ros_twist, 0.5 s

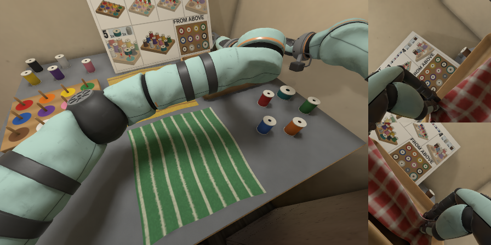R 761 -263 53, 36 18 -91, 82 40 40, 0, tips 12 38 104, 19 44 106, 3 42 105. L 708 -99 81, 48 12 -87, -84 -20 -50, 0, tips 11 -37 103, 18 -41 105, 3 -38 104. Base. Head 0 28. Camera 305 -2 314, 60 0 -80, 0 -100 0

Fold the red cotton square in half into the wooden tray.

right_twist: {linear: {x: 0.030, y: 0.014, z: -0.011}, angular: {x: -0.01, y: 0.02, z: -0.01}}
right_gripper: {position: 0.000}
right_thumb: {thumb_x: 0.000, thumb_y: 0.000, thumb_z: 0.000}
right_index: {index_x: 0.000, index_y: 0.000, index_z: 0.000}
right_middle: {middle_x: 0.000, middle_y: 0.000, middle_z: 0.000}
left_twist: {linear: {x: 0.055, y: 0.025, z: -0.036}, angular: {x: -0.01, y: 0.09, z: 0.00}}
left_gripper: {position: 0.000}
left_thumb: {thumb_x: 0.000, thumb_y: 0.000, thumb_z: 0.000}
left_index: {index_x: 0.000, index_y: 0.000, index_z: 0.000}
left_middle: {middle_x: 0.000, middle_y: 0.000, middle_z: 0.000}
cmd_vel: {linear: {x: 0.000, y: 0.000}, angular: {z: 0.000}}
head: {pan: 0.00, tilt: 0.00}
